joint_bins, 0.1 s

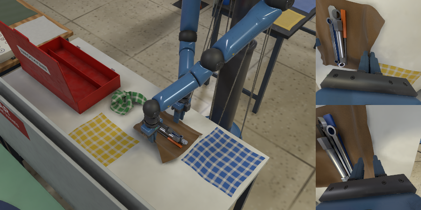R joints -38 3 86 -4 -81 -53, 411 18 31, 15 3 -99, -99 -1 -15, 29. L joints -16 51 20 4 -74 -74, 630 37 88, -8 -5 -100, 100 0 -8, 8. Torso joints 828. Base. Camera 1336 678 1305, -52 -45 -72, -68 74 3

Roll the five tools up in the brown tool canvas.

131 134 119 134 123 123 78 128 127 130 128 127 128 15 128 128 128 128
